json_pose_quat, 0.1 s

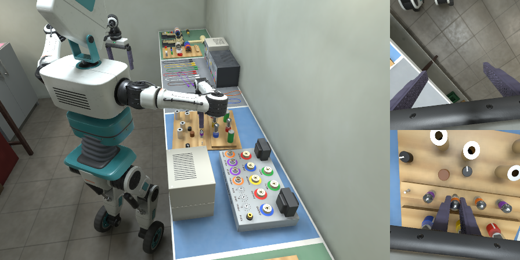R 369 -387 65, 1 0 -100, 92 40 1, 19. L 480 177 283, 0 0 -100, 0 100 0, 128. Base. Camera -626 -763 916, 71 29 -64, 38 -93 -1
{"right": {"position": [0.369, -0.387, 0.065], "rotation": [0.002, 0.549, 0.836, 0.002], "gripper": 0.019}, "left": {"position": [0.480, 0.177, 0.283], "rotation": [0.000, 0.000, 1.000, 0.000], "gripper": 0.128}, "base": [0.000, 0.000, 0.000]}

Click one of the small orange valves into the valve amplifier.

{"right": {"position": [0.360, -0.396, 0.096], "rotation": [0.001, 0.550, 0.835, 0.000], "gripper": 0.000}, "left": {"position": [0.479, 0.177, 0.283]}}
